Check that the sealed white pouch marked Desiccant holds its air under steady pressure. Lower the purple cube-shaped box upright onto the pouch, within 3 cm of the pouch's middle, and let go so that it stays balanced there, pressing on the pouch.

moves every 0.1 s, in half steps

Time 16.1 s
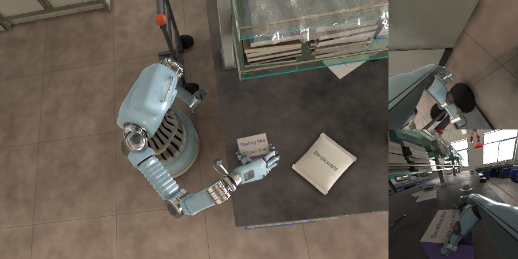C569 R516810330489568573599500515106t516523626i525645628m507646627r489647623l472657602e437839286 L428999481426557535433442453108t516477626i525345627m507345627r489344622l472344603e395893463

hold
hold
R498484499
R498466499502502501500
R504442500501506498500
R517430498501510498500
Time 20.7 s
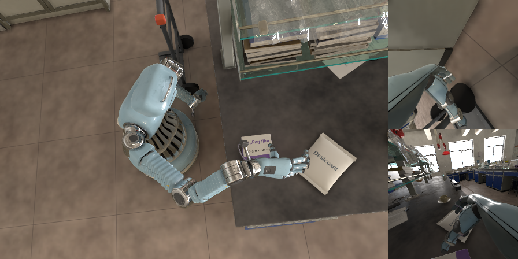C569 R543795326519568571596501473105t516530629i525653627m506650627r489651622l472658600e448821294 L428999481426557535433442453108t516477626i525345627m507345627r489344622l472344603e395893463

Rt500481492i500516491m500515494r500516494l500509490
Rt500489494i500510494m500510495r500512495
hold
hold
Ri500501500r500501499
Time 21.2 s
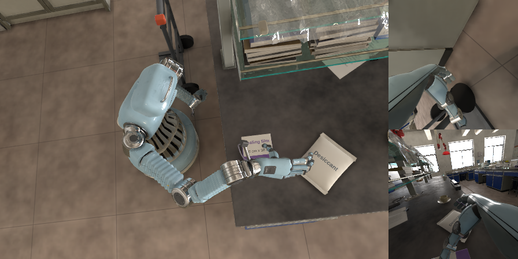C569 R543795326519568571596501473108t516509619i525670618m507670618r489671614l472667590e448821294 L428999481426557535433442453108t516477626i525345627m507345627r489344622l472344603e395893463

R487500502500496500500
R465500507500486500500
R445498510500476500500
R435498512499468502500
R430500513499464502500
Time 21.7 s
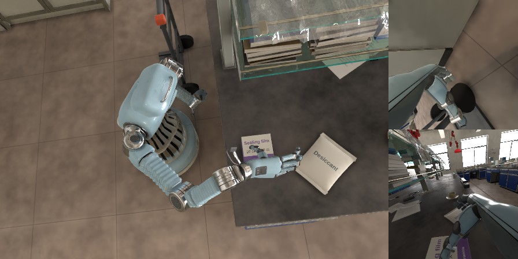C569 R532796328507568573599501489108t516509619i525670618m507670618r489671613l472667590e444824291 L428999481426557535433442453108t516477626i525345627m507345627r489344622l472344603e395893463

R426502513500466500500
R433514512500474500500
R453536507499486502500
R475550505
R490552502
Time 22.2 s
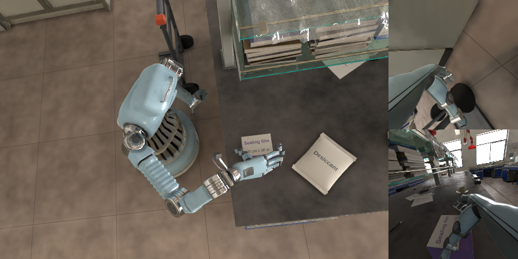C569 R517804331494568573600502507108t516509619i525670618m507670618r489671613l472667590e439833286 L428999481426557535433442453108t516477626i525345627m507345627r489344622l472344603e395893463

R497542501
R500532500
R500522500
hold
hold
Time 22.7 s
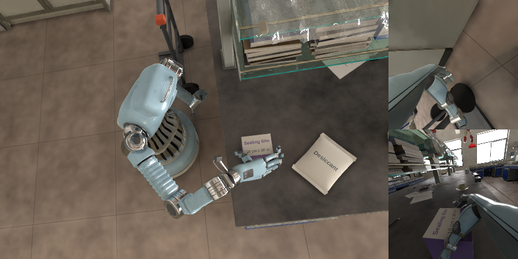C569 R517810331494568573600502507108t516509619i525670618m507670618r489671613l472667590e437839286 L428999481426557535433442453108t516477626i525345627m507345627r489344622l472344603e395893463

hold
hold
R500500500500498500500t500503501i500495503m500495503r500495503l500497504
Rt500503502i500495504m500495504l500496505
Rt500504502i500495503m500495503r500495503l500497504
Rt500505503i500495503m500495503r500495503l500497503
